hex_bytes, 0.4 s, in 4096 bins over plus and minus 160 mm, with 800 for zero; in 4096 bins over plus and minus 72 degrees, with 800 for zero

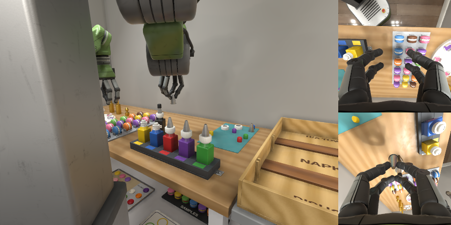R 0 114 746, -9 98 15, -82 1 -57, 10, tips 19 -15 146, 18 11 146, -18 5 146, -18 -6 146. L -273 125 742, 0 100 0, -77 0 64, 52, tips 19 34 146, 18 -34 146, -18 -34 146, -18 34 146. Base. Camera 1170, -1 25 97, 100 4 0

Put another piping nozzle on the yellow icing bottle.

783D3B8117877FC569FFF80080080080080080080080080080080080080080080080080080093A800800800800800800800800800800800800800800800
